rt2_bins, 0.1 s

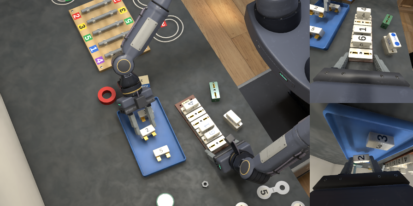R 665 -27 47, 10 73 -67, -98 -5 -20, 49. L 490 146 19, 1 -72 -70, -100 -1 0, 75. Camera 948 614 1575, -21 -41 -89, -86 51 -3

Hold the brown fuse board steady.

0 124 129 136 123 105 152 164 128 128 128 128 128 128 105
